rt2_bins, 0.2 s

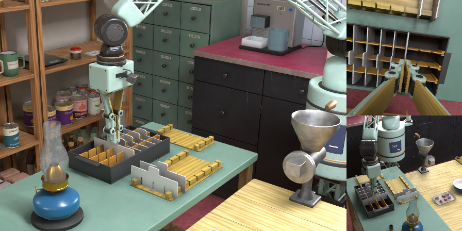R 837 -442 98, 0 1 -100, 100 2 0, 1. Camera 1943 627 747, -75 -56 -35, -61 79 3

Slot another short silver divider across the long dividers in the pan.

0 128 128 120 128 128 128 255
